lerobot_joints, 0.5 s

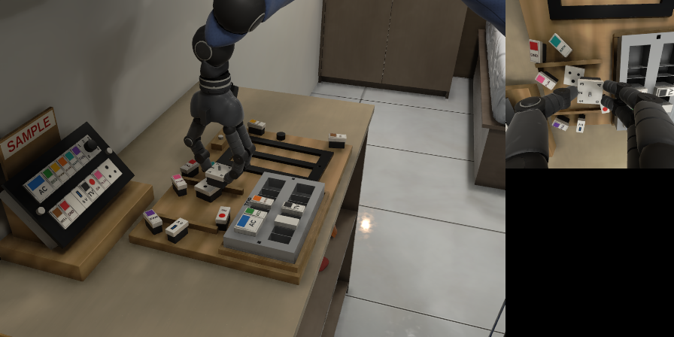R joints 127 12 -126 89 -64 36 1, 829 -14 117, 0 0 -100, -96 29 0, 41, tips 0 -32 176, 15 31 178, -15 31 178. Torso joints 466. Base. Camera 587 876 697, 16 -83 -54, -98 -18 -1
{"j1.pos": 127.1, "j2.pos": 12.2, "j3.pos": -125.7, "j4.pos": 89.0, "j5.pos": -64.2, "j6.pos": 36.0, "j7.pos": 0.7, "grip.pos": 27, "thumb_x.pos": 0.0, "thumb_y.pos": -31.7, "thumb_z.pos": 176.4, "index_x.pos": 15.2, "index_y.pos": 31.5, "index_z.pos": 177.9, "middle_x.pos": -15.2, "middle_y.pos": 31.3, "middle_z.pos": 178.0, "t1.pos": 465.7, "forward.pos": 0.0, "left.pos": 0.0, "turn_left.pos": 0.0}

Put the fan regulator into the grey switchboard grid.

{"j1.pos": 130.6, "j2.pos": 19.8, "j3.pos": -122.7, "j4.pos": 105.8, "j5.pos": -63.6, "j6.pos": 31.9, "j7.pos": 2.3, "grip.pos": 17, "thumb_x.pos": 0.0, "thumb_y.pos": -23.8, "thumb_z.pos": 173.7, "index_x.pos": 15.2, "index_y.pos": 24.5, "index_z.pos": 176.2, "middle_x.pos": -15.2, "middle_y.pos": 24.9, "middle_z.pos": 176.4, "t1.pos": 465.7, "forward.pos": 0.0, "left.pos": 0.0, "turn_left.pos": 0.0}
